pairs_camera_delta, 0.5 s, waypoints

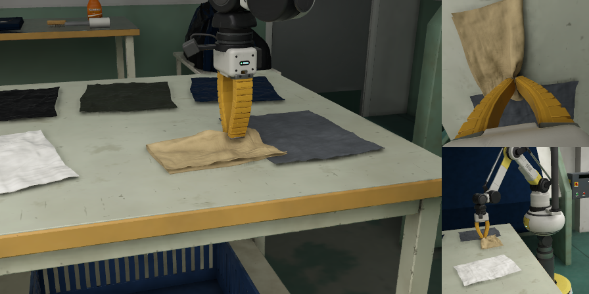R 24 -23 986, 0 94 33, -37 -31 87, 0. Camera 1179, 0 -94 -34

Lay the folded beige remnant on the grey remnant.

position x=+45 y=-37 z=-20 rotation rx=+0.1 ry=+13.8 rz=+5.2 grip=-1
